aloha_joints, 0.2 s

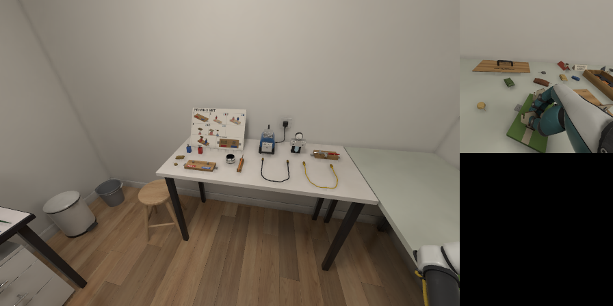R joints 53 -3 36 -50 -64 112, 716 -310 76, 49 -7 -87, 5 -99 11, 1, tips 15 36 124, 24 53 125, 6 52 125, -10 41 64, -22 39 58. Torso joints 334. Base. Head 44 30. Camera 81 60 657, 60 60 -53, 69 -72 -3
[0.919, -0.050, 0.623, -0.880, -1.111, 1.951, 0.01, 0.015, 0.036, 0.124, 0.024, 0.053, 0.125, 0.006, 0.052, 0.125, -0.010, 0.041, 0.064, -0.022, 0.039, 0.058, 0.334, 0.000, 0.000, 0.000, 0.761, 0.522]

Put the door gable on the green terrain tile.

[0.922, -0.049, 0.600, -0.887, -1.096, 1.970, 0.00, 0.015, 0.037, 0.124, 0.024, 0.053, 0.125, 0.006, 0.051, 0.125, -0.010, 0.041, 0.064, -0.021, 0.039, 0.059, 0.334, 0.000, 0.000, 0.000, 0.761, 0.522]
